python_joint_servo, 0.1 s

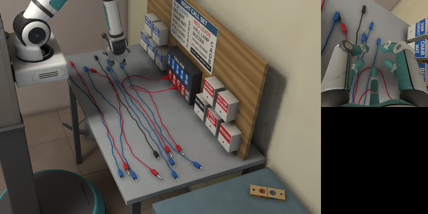R joints -8 41 130 -75 -43 119, 474 226 131, 20 69 -70, 87 -46 -20, 50, tips 0 -33 146, 32 -10 147, 19 26 146, -20 27 147, -32 -10 146. Torso joints 791. Base. Camera -97 -1507 1201, 35 72 -60, 92 -40 5
arm.servo_j([-0.143, 0.712, 2.262, -1.307, -0.743, 2.085])
arm.gripper.move(0.050)
arm.move_thumb(0.000, -0.033, 0.146)
arm.move_index(0.032, -0.010, 0.147)
arm.move_middle(0.019, 0.026, 0.146)
arm.move_ring(-0.020, 0.027, 0.147)
arm.move_little(-0.032, -0.010, 0.146)
torso.move(0.791)
base.move(0.000, 0.000, 0.000)

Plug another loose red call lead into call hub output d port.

arm.servo_j([-0.172, 0.730, 2.222, -1.476, -0.766, 2.130])
arm.move_index(0.031, -0.010, 0.147)
